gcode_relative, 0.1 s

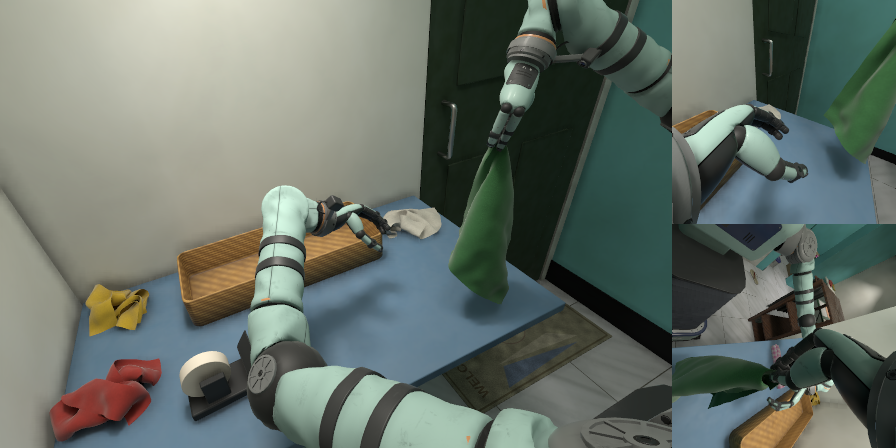R 487 -45 1143, 23 9 -97, -55 83 -6, 0, tips 13 33 105, 19 41 105, 4 40 105. L 581 116 958, -51 -57 -64, -75 66 0, 49, tips 12 -9 105, 18 -70 106, 4 -71 105. Base. Camera 98 397 1370, 77 -30 -56, -42 -91 -8

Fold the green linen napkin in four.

T1 G91 G1 X-2.5 Y-0.2 Z0.1 A-0.2 B-0.7 C2.2 S0.0
T2 G91 G1 X2.0 Y-1.8 Z0.4 A-0.2 B0.3 C-1.2 S49.8
